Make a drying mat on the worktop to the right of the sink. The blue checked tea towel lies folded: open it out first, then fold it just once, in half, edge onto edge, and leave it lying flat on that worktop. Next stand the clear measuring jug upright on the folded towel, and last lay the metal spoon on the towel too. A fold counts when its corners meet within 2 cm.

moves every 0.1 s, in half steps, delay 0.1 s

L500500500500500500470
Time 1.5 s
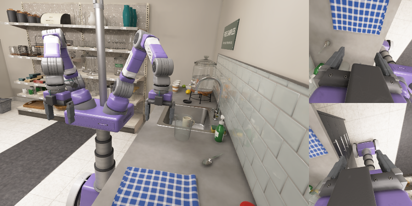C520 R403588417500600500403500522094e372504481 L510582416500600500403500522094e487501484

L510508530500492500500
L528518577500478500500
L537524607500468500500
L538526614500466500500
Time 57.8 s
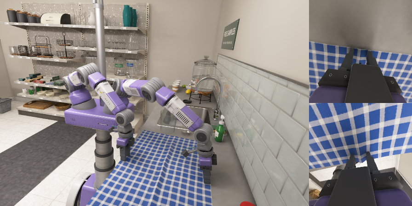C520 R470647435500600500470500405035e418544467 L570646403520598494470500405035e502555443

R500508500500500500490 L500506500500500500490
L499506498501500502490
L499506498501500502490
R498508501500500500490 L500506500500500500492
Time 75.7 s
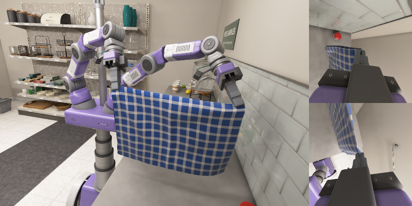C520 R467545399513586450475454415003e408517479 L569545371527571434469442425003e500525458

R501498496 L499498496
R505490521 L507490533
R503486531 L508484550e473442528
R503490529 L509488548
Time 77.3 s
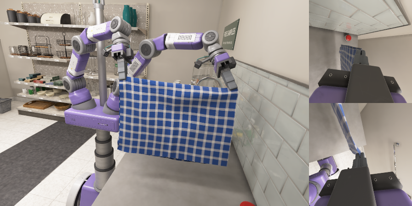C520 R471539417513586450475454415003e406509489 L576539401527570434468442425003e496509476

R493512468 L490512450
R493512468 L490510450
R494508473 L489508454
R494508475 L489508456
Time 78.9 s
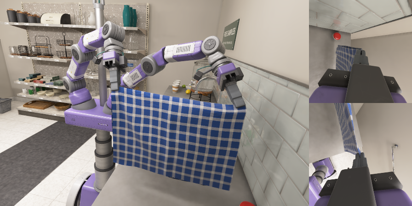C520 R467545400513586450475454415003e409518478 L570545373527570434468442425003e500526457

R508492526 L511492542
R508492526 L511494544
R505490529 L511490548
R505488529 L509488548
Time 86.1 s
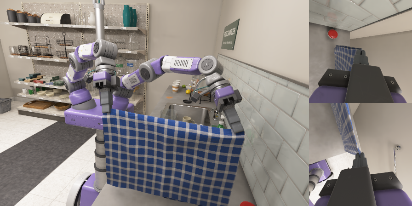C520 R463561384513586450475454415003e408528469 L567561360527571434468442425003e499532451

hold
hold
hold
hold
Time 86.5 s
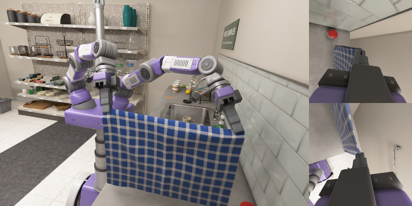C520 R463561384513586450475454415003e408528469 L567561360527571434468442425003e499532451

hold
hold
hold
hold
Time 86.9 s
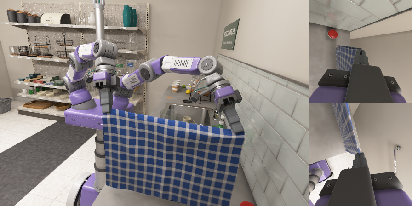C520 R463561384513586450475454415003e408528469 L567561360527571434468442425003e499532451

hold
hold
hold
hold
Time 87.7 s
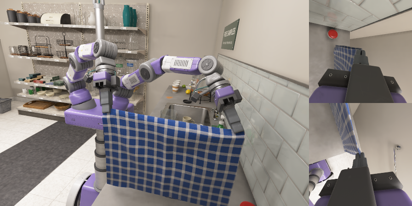C520 R463561384513586450475454415003e408528469 L567561360527571434468442425003e499532451

hold
hold
hold
hold
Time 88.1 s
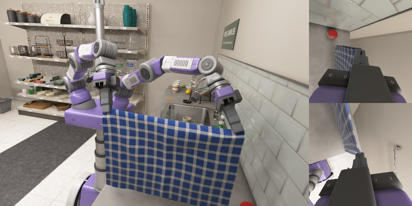C520 R463561384513586450475454415003e408528469 L567561360527571434468442425003e499532451

hold
hold
R491496494493490505500 L494494511499490506500
R478488488486480510500 L486488526498480514500
R460478484484478512500 L472476548499476516500
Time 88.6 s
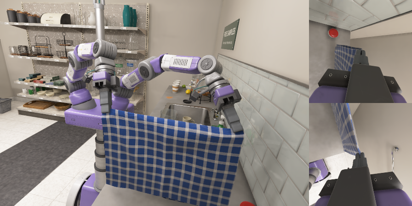C520 R462561383513584448481451415003e407526470 L566561362527571435474441424003e497530451

R449470476484476512500 L461468569499476516500
R445462465482476511500 L452462587499476516500
R446458459484478510500 L445460601499476516500
R456460461486480510500 L448462597502478514500e470424609
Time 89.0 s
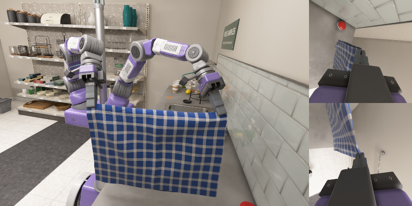C520 R451553377516578440500439421003e397518471 L557553378530574440496438422003e487511463

R469462465487482508500 L452466587502482512500e494446612
R479464468487484508500 L454468582502484512500e515466620
R486468471489484508500 L457472578502484514500e539488624
R494468475489484506500 L460472575500484512500e544504614
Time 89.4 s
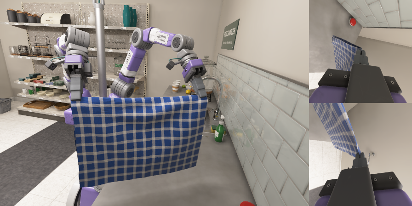C520 R444545369519574435515433428003e392519468 L546545397531577444513438422003e484498489

R496470475487484508500 L464466575500482510500
R500470478484482510500 L462464575500478512500
R503470480484478510500 L463466569499476516500
R506478487484476510500 L474476550499474516500
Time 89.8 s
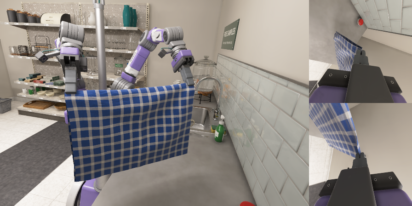C520 R443538364525568431531427440003e393523465 L536538415531580448532440427003e492500515

R505488493486480510500 L485486530502478514500
R503494496491490507500 L494494511501488508500
R502500498498496502500
hold
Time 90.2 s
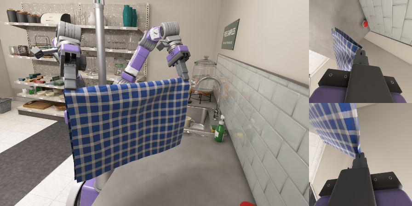C520 R444536362528564429540425448003e391521466 L534536419531582451543442431003e491500517

R500500500 L500498500
hold
hold
R498500500
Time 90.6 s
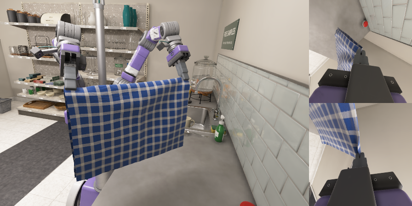C520 R444536362529564429540425448003e391522465 L534536419531582451543442431003e491500517

hold
L498500500
hold
hold
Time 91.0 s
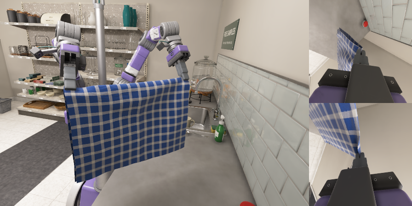C520 R444536362529564429540425448003e391522465 L534536419531582451543442431003e491500517

R500500500
hold
hold
hold
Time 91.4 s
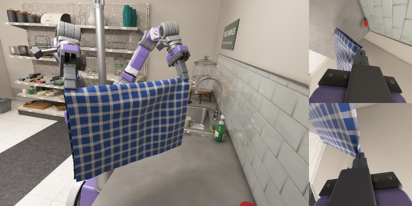C520 R444536362529564429540425448003e391521465 L534536419531582451543442431003e491500517

hold
hold
hold
hold
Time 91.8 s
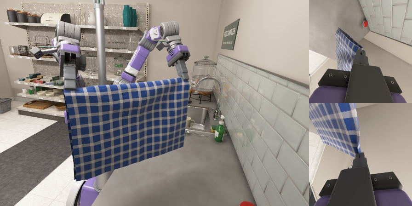C520 R444536362529564429540425448003e391521465 L534536419531582451543442431003e491500517

hold
hold
hold
hold
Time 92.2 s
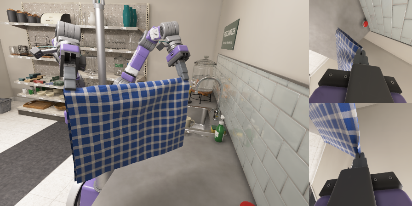C520 R444536362529564429540425448003e391521465 L534536419531582451543442431003e491500517

hold
hold
hold
hold
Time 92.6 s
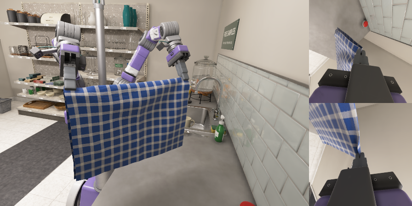C520 R444536362529564429540425448003e391521465 L534536419531582451543442431003e491500517

hold
hold
hold
hold
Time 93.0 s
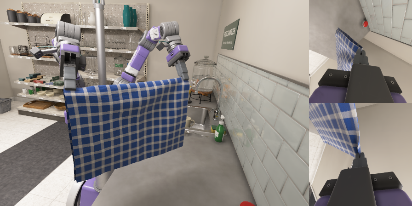C520 R444536362529564429540425448003e391521465 L534536419531582451543442431003e491500517

hold
R498504502505510497500 L505502493501508494500
R497508504511518492500 L511508482502518488500
R497516508514520490500 L520516463502520486500
R496524514514520490500 L531522446500520486500
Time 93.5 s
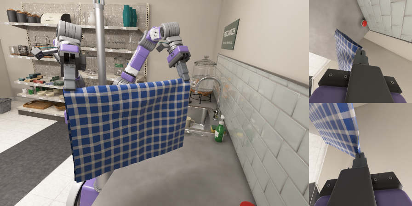C520 R443537363526566430534426442003e393523465 L535537417531581450536441428003e491500516

R495528519516520490500 L538530429500520486500
R498534526516520490500 L543534420500520488500
R508536528513518492500 L545532418500520488500
R514534529511516492500 L545528420498518486500e461506378
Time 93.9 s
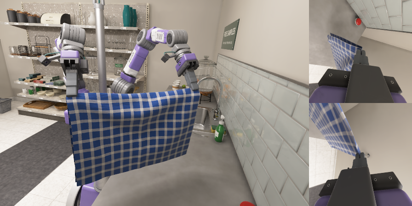C520 R443543367521572434518431430003e392520467 L543543402530578446519439423003e489498500

R521536532511518492500 L550530417498516486500e479528377
R530538537513520492500 L555540410500518486500e507552378
R544540541515520492500 L558544402500520486500
R551540538516520490500 L556544406500520486500
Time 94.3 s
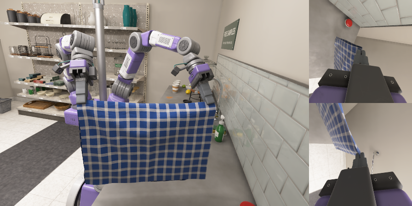C520 R447551374517577438504437423003e394518470 L553550384530576442501439421003e484504472

R549534534514520490500 L548538416498520486500
R546528530514520490500 L539528431498522486500
R539522524514520490500 L530522450500522486500
R528516515514520490500 L521516467500520488500
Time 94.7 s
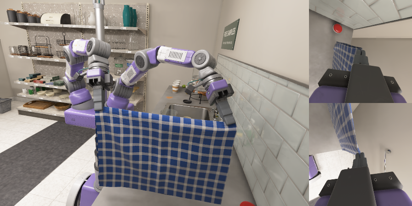C520 R458559382514582445487446417003e403521471 L563559365529573438482440422003e494523455

R517508507511516492500 L511508480500516490500
L503502492499508494500
R498500502502502498500
R498498502
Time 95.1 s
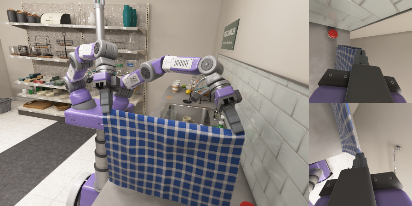C520 R463561384512586450475454415003e408528469 L567561360527571435469442425003e499532451

hold
hold
hold
hold
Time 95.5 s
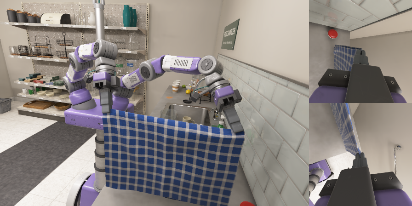C520 R463561384512586450474454415003e408528469 L566561360527571434469442425003e499532452

hold
hold
hold
hold
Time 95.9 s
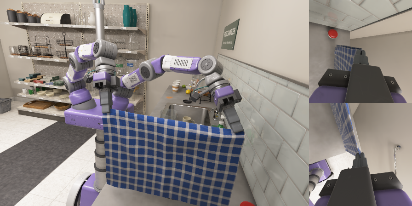C520 R463561384513586450474454415003e408528469 L566561360527571434469442425003e499532452

hold
hold
hold
hold
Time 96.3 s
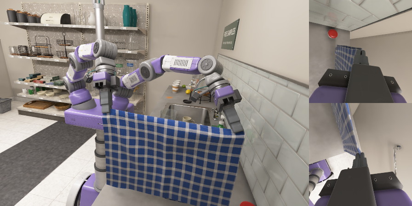C520 R463561384513586450474454415003e408528469 L566561360527571434469442425003e499532452

hold
hold
hold
hold
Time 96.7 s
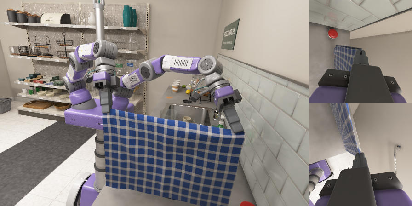C520 R463561384513586450474454415003e408528469 L566561360527571434469442425003e499532452

hold
hold
hold
hold
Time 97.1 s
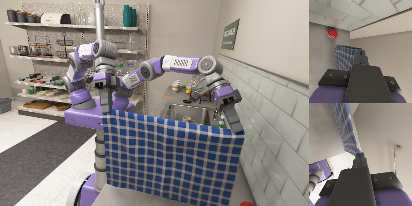C520 R463561384513586450474454415003e408528469 L566561360527571434469442425003e499532452

hold
hold
hold
Le509500508
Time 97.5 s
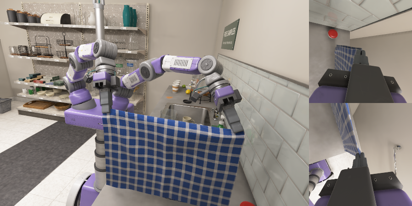C520 R463561384513586450475454415003e408528469 L566561360527571434469442425003e499532452

hold
L502498500e513498510
Le514498512
hold
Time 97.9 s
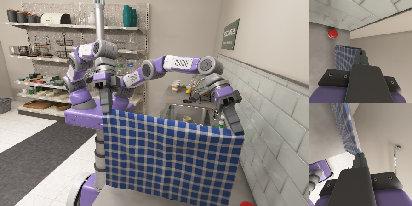C520 R463561384513586450475454415003e408528469 L566561360527571434469442425003e501532453

Le511502508
hold
Le511502508
Re491500494
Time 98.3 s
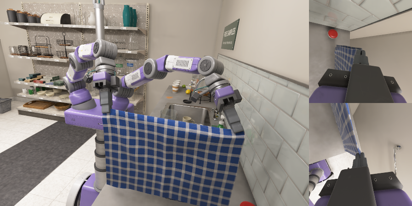C520 R463561384513586450475454415003e408528469 L566561360527571435469442425003e503532455

hold
Re489504490
hold
Re489506490
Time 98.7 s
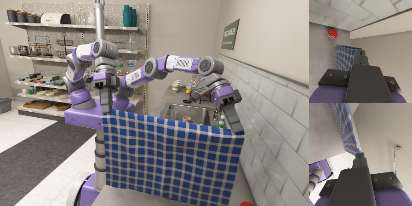C520 R463561384513586450474454415003e407528468 L566561360527571434469442425003e504532456

hold
R505510519502500502500e484490497 L505508519
R511522548503500505500e474470508 L512522549502502500500
R518538580505502507500e470456522 L518540580502502502500
